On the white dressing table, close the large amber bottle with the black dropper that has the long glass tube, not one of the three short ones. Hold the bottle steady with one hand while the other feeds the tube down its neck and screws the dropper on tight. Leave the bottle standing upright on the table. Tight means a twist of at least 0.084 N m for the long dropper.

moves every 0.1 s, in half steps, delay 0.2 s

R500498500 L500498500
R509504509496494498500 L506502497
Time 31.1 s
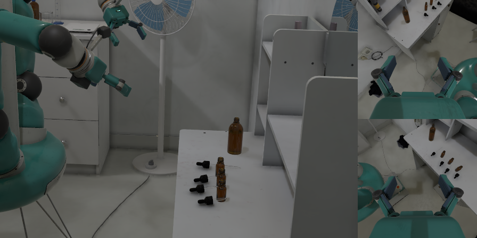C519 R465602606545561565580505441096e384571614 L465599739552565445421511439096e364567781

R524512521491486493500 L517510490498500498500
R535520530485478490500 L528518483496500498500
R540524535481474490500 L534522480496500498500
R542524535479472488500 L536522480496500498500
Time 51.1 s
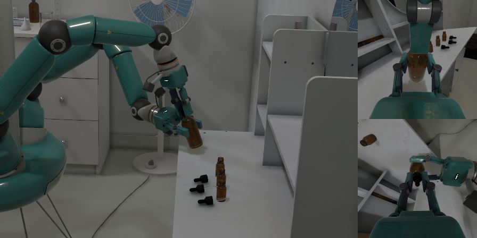C519 R510636671534594504448515584021e422579645 L516649671569499428431528433043e441596745

R500496500538606504500
R500498500538606504500
R500498500538606504500
R498498500538604504500
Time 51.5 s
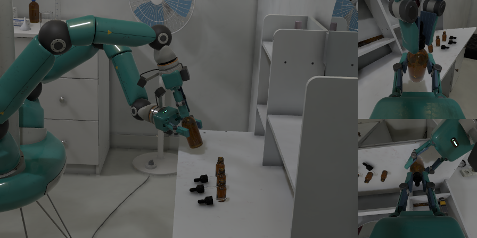C519 R511636671534594504524487596021e423579645 L517649670569499428431528433043e441596745

R498498500538604504500
R500498500538606506500
R500496500538606506500
R500498500538606504500
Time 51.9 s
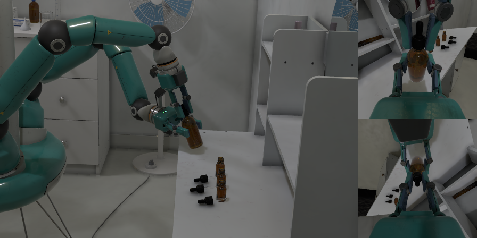C519 R511636671534594504583468545021e423579645 L517649670569499428431528433043e440596745

R498498500538606504500
R498498500538604504500
R498498500538604504500
R498498500538604504500
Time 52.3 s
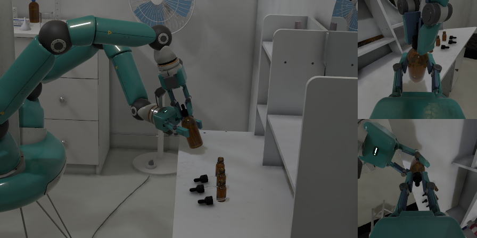C519 R511636671534594504584471455021e423579645 L517649670569499428431528433043e440596745

R500498500528574503500
R500498500512532501500
hold
hold
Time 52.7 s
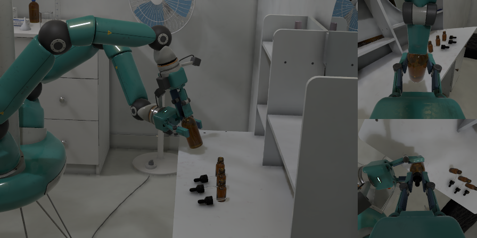C519 R511636671534594504557483420021e423579645 L517649670569499428431528433043e440596745

R498496500500500500500
hold
hold
R498498500500500500513
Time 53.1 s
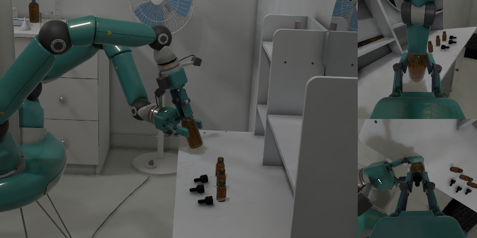C519 R511636671534594504557483420021e423579645 L516649670569499428431528433043e440596745

hold
hold
hold
R500496502498496500500
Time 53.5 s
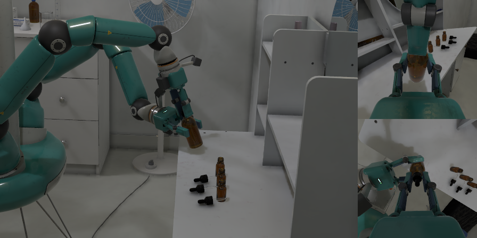C519 R511636671534594504557483420034e423579645 L516649670569499428431528433043e440596745

R500496502486462498500
R498496500472422495500
R498496500464402494500
R498496500462398494500
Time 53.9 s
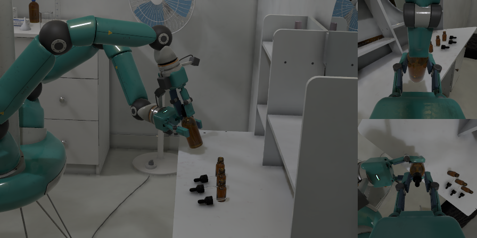C519 R511636671534594504577475441034e423579645 L517649671569499428431528433043e440596745

R500498500462396496500
R498498500462396496500
R498496500462398496500
R498496500462398494500
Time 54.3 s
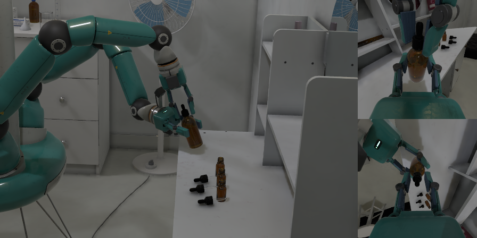C519 R511637671534594504590467529034e423579645 L517649670569499428431528433043e440596745

R500496500462396494500
R498498500462396496500
R498498500462398496500
R498496500462398494500
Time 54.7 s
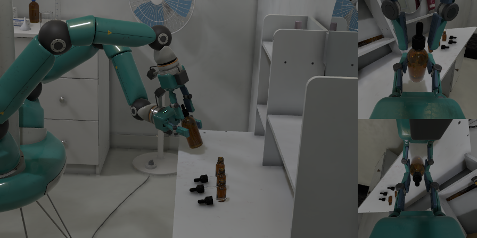C519 R511636671534594504549479585034e423579645 L516649670569499428431528433043e440596745

R498496500462396494500
R500496502462396496500
R500498502462398496500
R498498500462398496500
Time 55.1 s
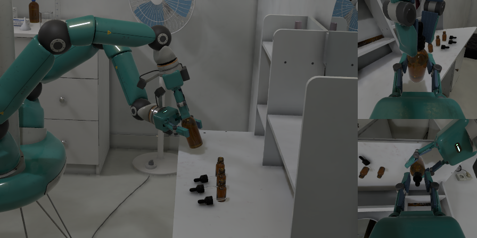C519 R511636671534594504474505596034e423579645 L516649670569499428431528433043e440596745

R498496500462398496500
R498496500464398494500
R498498500464396494500
R498496500462396494500
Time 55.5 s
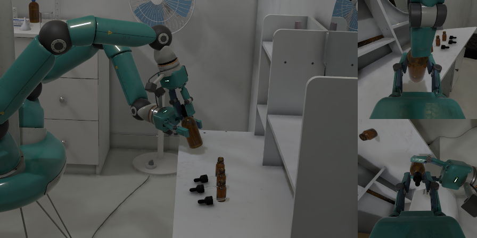C519 R511636671534594504417528548034e423579645 L517649671569499428431528433043e440596745

R500496500462398494500
R500496500462398496500
R498498500462398496500
R498498500462396494500
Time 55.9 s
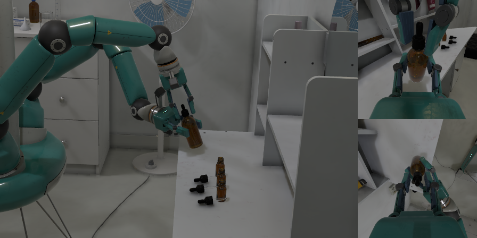C519 R511636671534594504415532459034e423579645 L516649670569499428431528433043e440596745

R498496500462396494500
R498496500462398494500
R500496502462398494500
R498496500464402496500
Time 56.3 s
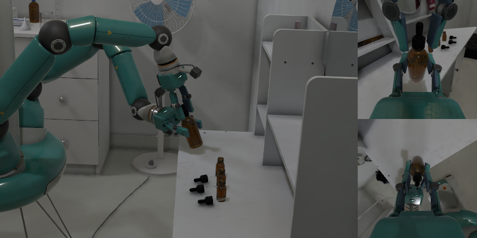C519 R511636671534594504471515405034e423579645 L516649670569499428431528433043e440596745

R498498500476436497500
R498498500492474499500
hold
R500496500500500500466
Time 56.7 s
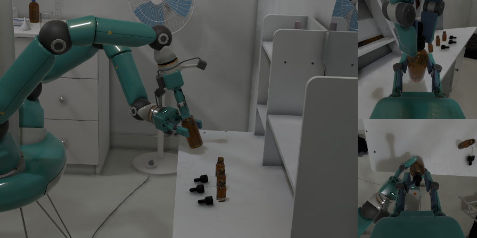C519 R511637671534594504510501400034e423579645 L516649671569499428431528433043e440596745

hold
hold
hold
hold
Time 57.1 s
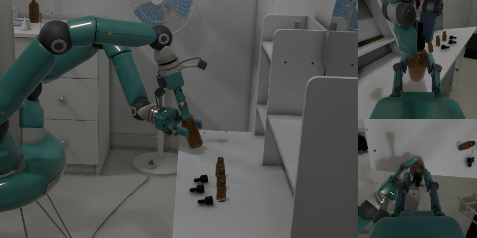C519 R511636671534594504510501401027e423579645 L516649671569499428431528433043e440596745

hold
R498496500502506500500
R498496500514540502500
R498498500528578503500
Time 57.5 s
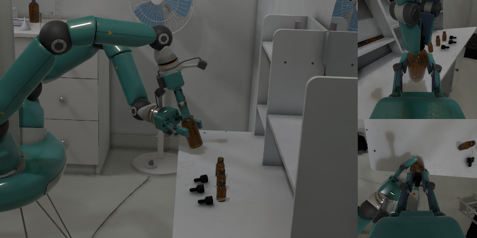C519 R511636671534594504508502400021e423579645 L516649671569499428431528433043e440596745

R498498500536598504500
R498498500538602504500
R498496500538602504500
R498496500538604506500
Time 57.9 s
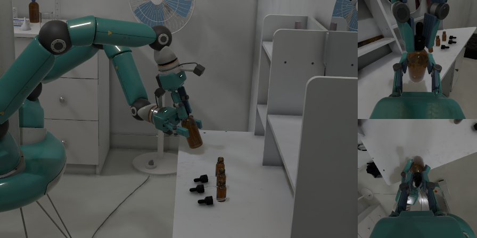C519 R511637671534594505446524419021e423579645 L516649671569499428431528433043e441596745

R500496502538604506500
R500498502536602506500
R498498502536602504500
R498498500538604504500
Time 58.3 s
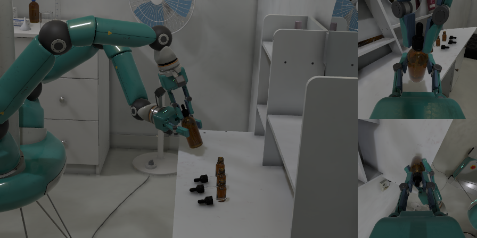C519 R511637671534594504407534488021e423579645 L517649671569499428431528433043e440596745

R498496500538604504500
R500496500538602506500
R500496500538602506500
R500498500538604504500
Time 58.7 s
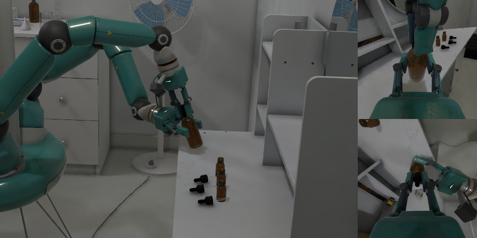C519 R511637671534594504433521571021e423579645 L517649671569499428431528433043e440596745

R498498500538604504500
R500496500538602504500
R500496500538602506500
R500496500538604506500
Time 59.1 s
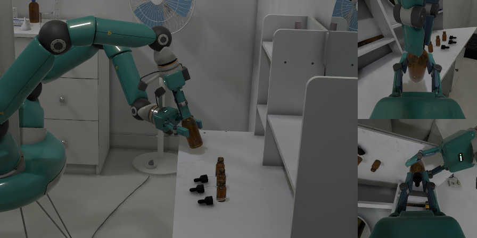C519 R511637671534594505493498600021e423579645 L517649670569499428431528433043e440596745

R500498500538604504500
R498498500536602504500
R500496500538602504500
R500496500538604504500
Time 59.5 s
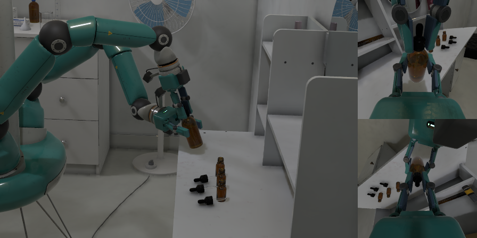C519 R511637671534594504564474572021e423579645 L517649670569499428431528433043e440596745

R500496500538604504500
R498498500538602504500
R498498500538602504500
R498498500538604506500
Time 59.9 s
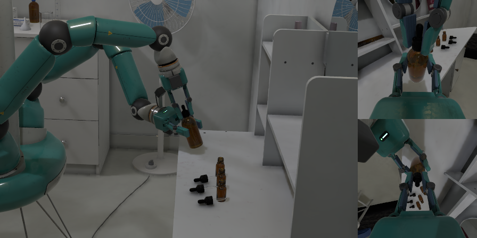C519 R511637671534594505594466499021e423579645 L517649670569499428431528433043e440596745

R500496500538604506500
R500496500536598504500
R498496500524566503500
R498496500510528501500
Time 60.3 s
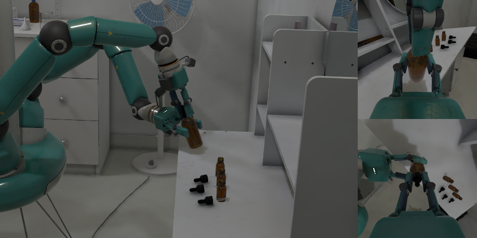C519 R511637671534594505566480428021e423579645 L517649671569499427430528434043e440596745

L500496502498496500500
hold
L498496500
hold
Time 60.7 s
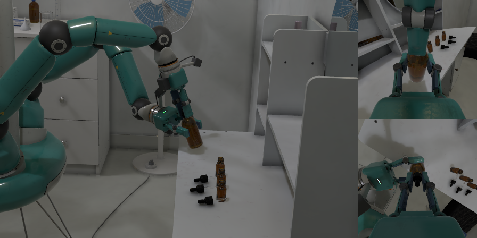C519 R511637671534594505558483420021e423579645 L516649671569499427430528434043e440596745

hold
hold
hold
R500498500500502500513
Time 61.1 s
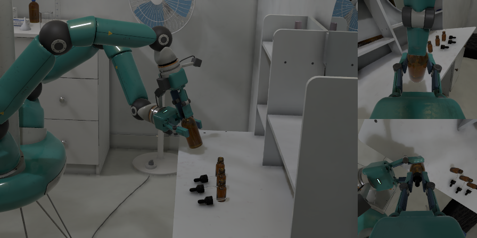C519 R511637671534594504558483420021e423579645 L516649670569499427430528434043e440596745

hold
hold
hold
hold
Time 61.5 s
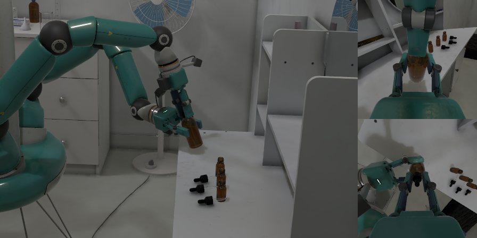C519 R511637671534594504557483420034e423579645 L516649670570499428431528433043e440596744

hold
R492484499500496500500
R477456493496488500500
R459436485492478497500
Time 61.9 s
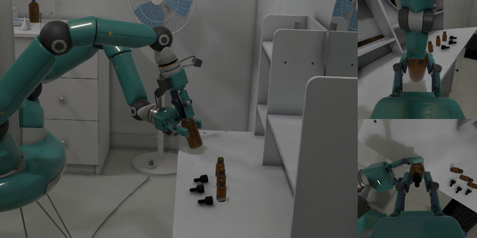C519 R511636671534594505558483420034e423579645 L516649670570499428431528433043e440596744

R447440474488472497500
R440460461488470499500 L512496501500502502500
R439482455490472501500 L542494507499502506500
R443498455492476501500 L567494512499500510500
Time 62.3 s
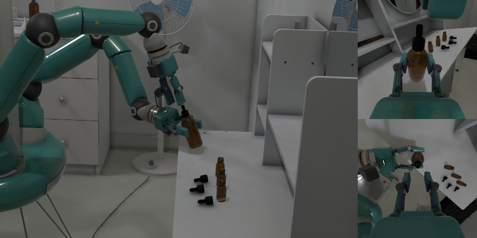C519 R500625665535594504572476434034e412572640 L517649670569499428431527433043e441596745

R450506460494480499500 L577494513499500512500
R463508472494486499500 L579496513498500514500
R481504486 L577496511498500516500
L575500512498498520500
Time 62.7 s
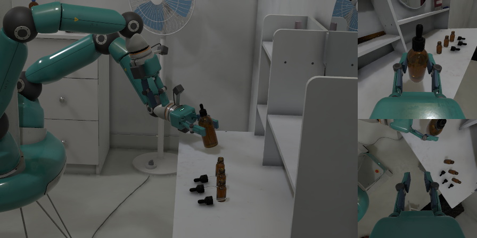C519 R490626657535594505581473447034e401569633 L533649672568504427428521434043e445602745

L571506512497498526500
R498496500 L559510511495498526500
L539512508496498522500
L520516504498500518500
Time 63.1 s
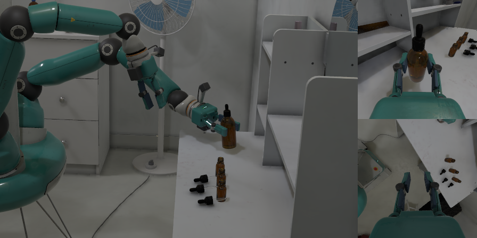C519 R489626657534594504581473448034e400569633 L548650675567514427426507433043e449612743

L508516501
L504514500
L500506500
hold
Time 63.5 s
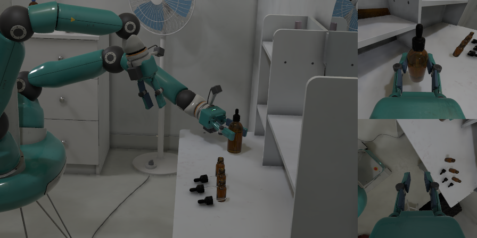C519 R489626657534594504581473448034e400569633 L551655675566519427426500433043e451616742

hold
hold
hold
hold
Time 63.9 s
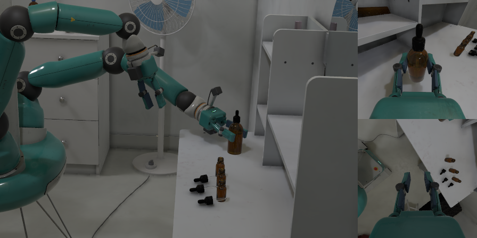C519 R489626657534594504581473448034e401569633 L551655675566519427426500433043e451616742

hold
L498498500500500500527
hold
hold
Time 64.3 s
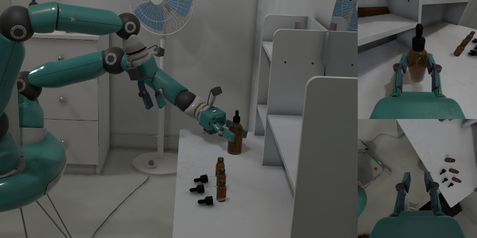C519 R489626657534594504581473448034e401569633 L551655675566519427426500433043e451616742

hold
hold
hold
L496496504
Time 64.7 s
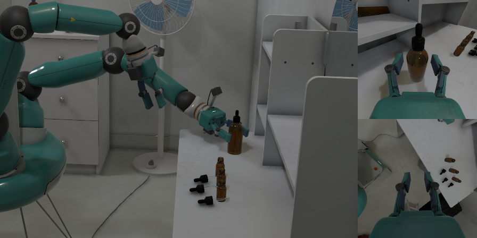C519 R489626657534594504581473448034e401569633 L551655675566519427426500433070e451616742

L479488524
L459478546
L447468556
L445466556
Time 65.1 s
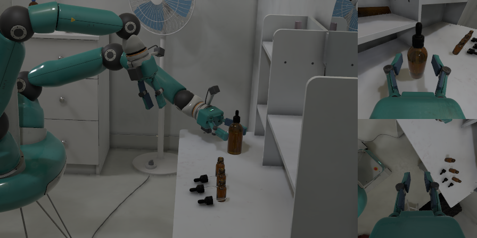C519 R489626657534594504581473448034e401569633 L547653680566519427426500433070e449610747

L452464551
L459462546
L466466536
L473472525
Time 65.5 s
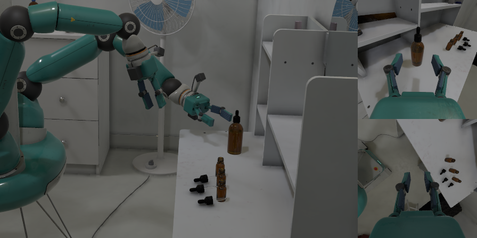C519 R489626657534594504581473448034e401569633 L537646691566519427426500433070e441597757

L484482514
L493490507
hold
L500496500
